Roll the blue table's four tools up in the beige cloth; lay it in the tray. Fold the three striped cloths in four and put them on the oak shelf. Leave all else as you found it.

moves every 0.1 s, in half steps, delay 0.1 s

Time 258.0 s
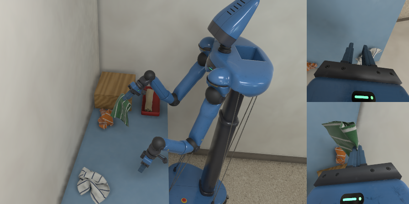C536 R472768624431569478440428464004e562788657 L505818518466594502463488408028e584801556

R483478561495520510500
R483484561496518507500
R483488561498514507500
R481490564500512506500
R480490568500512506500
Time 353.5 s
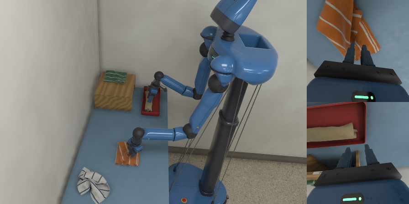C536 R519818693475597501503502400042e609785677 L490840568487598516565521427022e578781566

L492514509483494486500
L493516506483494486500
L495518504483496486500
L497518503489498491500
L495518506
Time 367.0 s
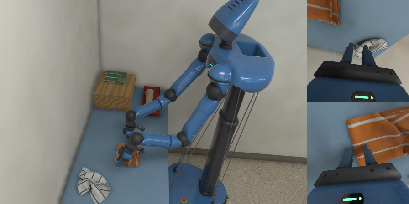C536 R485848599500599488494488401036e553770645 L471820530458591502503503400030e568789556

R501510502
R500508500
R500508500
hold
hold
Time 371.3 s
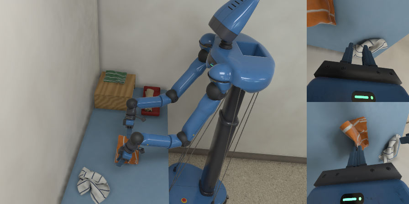C536 R484816583496591458491458410003e556773646 L471820530458591502503503400030e568789556

R495452483488504501500
R495452489488506501500
R495454497488510501500
R493456504488514503500
R492456509488516503500
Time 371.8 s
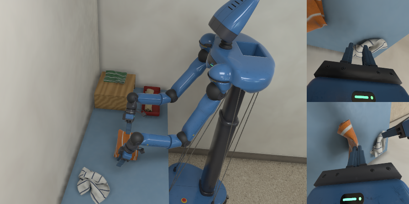C536 R482804580492586450486449415003e555773647 L471820530458591502503503400030e568789556

R491456511488516503500
R491458517488514503500
R488460522488514503500
R487460527488516503500
R489462533488516503500
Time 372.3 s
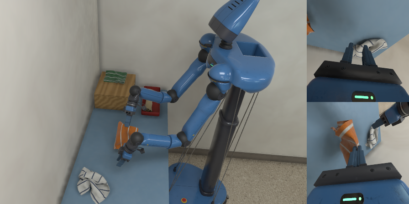C536 R480792584481580443476440424003e557776650 L471820530458591502503503400030e568789556

R488464537488514503500
R488466537490514503500
R493478525494510502500
R498494507
hold
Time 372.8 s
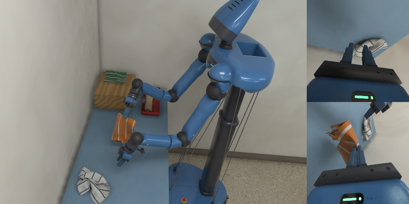C536 R477784592471574439469432433003e558779655 L471820530458591502503503400030e568789556

hold
hold
hold
hold
hold
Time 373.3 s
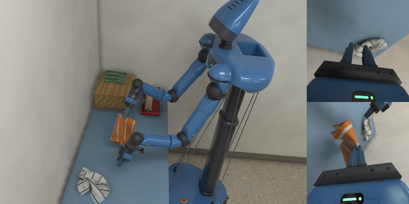C536 R476784592471574439469432433003e558779655 L471820530458591502503503400030e568789556

hold
R500498500
hold
hold
hold
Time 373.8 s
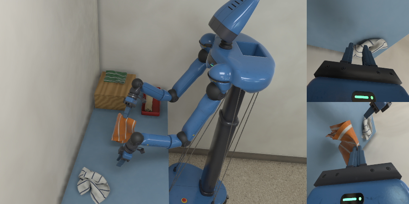C536 R476784592471574439469432433003e558778655 L471820530458591502503503400030e568789556

hold
hold
hold
hold
hold
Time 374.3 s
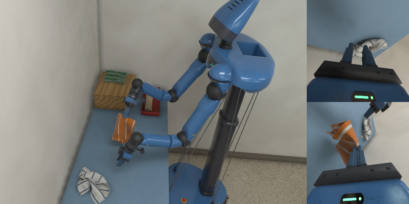C536 R476784592471574439469432433003e558778655 L471820530458591502503503400030e568789556

hold
hold
hold
hold
hold
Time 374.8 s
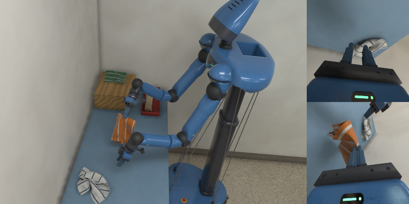C536 R476784592471574439469432433003e558778655 L471820530458591502503503400030e568789556

hold
hold
hold
hold
hold
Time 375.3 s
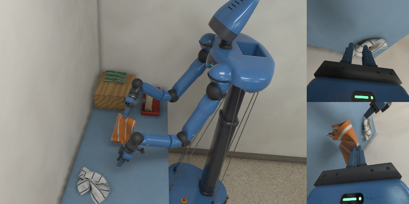C536 R476784592471574439469432433003e558778655 L471820530458591502503503400030e568789556

hold
hold
hold
hold
hold
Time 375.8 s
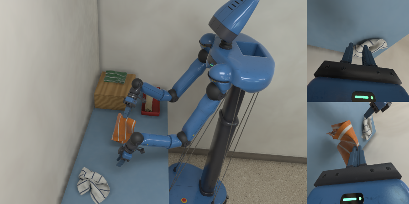C536 R476784592471574439469432433003e558778655 L471820530458591502503503400030e568789556

hold
hold
hold
hold
hold
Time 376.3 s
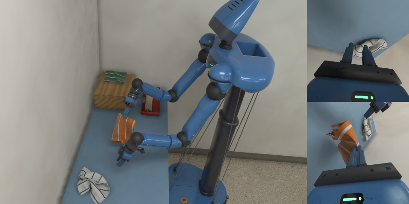C536 R476784592471574439469432433003e558778655 L471820530458591502503503400030e568789556

hold
hold
hold
hold
hold
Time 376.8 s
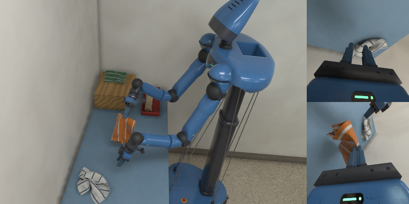C536 R476784592471574439469432433003e558778655 L471820530458591502503503400030e568789556

hold
hold
hold
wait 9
R499496504498502501500
R494478529495510504500
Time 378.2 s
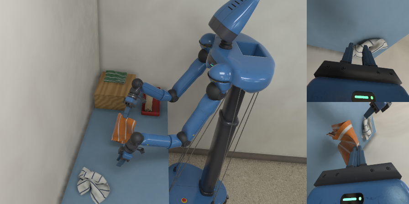C536 R476784592471574439469432433003e558778655 L471820530458591502503503400030e568789556

R487460554493518506500
R484452565492522507500
R483452570492524507500
R482456568492524507500
R482458566492524507500
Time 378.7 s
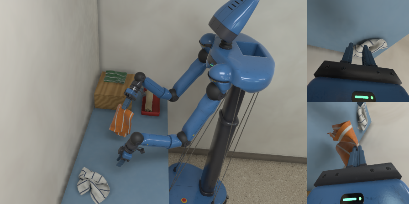C536 R473774606457568440462427444003e560781661 L471820530458591502503503400030e568789556

R480462566492524507500
R480466568492522507500
R481472570492522507500
R480476573492524507500
R480480573493522506500
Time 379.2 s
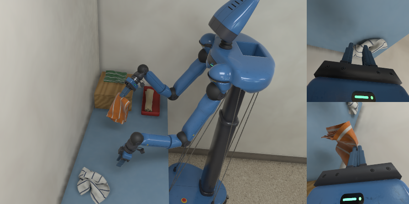C536 R467763627439559447456419461003e561783669 L471820530458591502503503400030e568789556

R480486575497520505500
R481488577497522505500
R479486579497522505500
R480488581500520506500
R481488583500520506500
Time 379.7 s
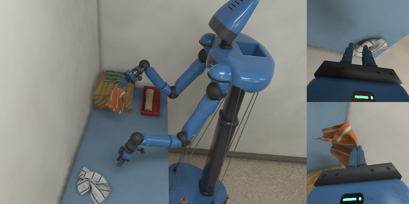C536 R462760646428555457453416472003e561783674 L471820530458591502503503400030e568789556

R481488583497520505500
R478488581497520505500
R478490581499522504500
R478492580499522504500
R476492580499520504500
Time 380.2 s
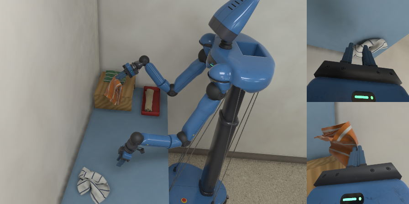C536 R456757670418550472453414482003e561783681 L471820530458591502503503400030e568789556

R475492578497520505500
R474494574497520505500
R473494571500522506500
R472496569500522506500
R471496563497520505500
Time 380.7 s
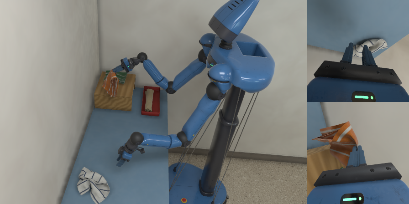C536 R448755693412546490455411494003e558781687 L471820530458591502503503400030e568789556

R466498560499514504500
R459500560501510504500
R453500560499508502500
R450500558499506502500
R449502553501506502500
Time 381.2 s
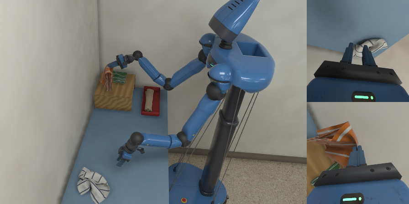C536 R437755708410543499457410500003e553776692 L471820530458591502503503400030e568789556

R449502546501508502500
R452502537501508504500
R458502527501506504500
R465504516501504502500
R471504508
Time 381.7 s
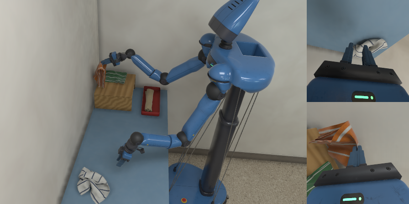C536 R423756721409541505459409502003e544767697 L471820530458591502503503400030e568789556

R474506505
R478506504
R480506504
R484508501
R492504500
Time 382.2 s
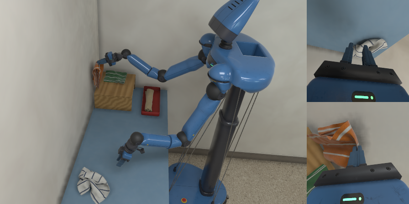C536 R416758722409541505459409502003e541763697 L471820530458591502503503400030e568789556

hold
hold
hold
hold
hold
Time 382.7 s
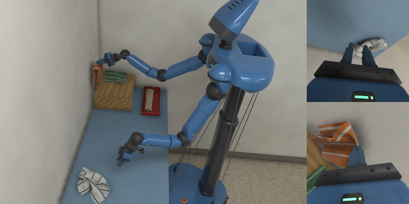C536 R415759722409541505459409502003e541762697 L471820530458591502503503400030e568789556

hold
hold
R500498500
hold
hold
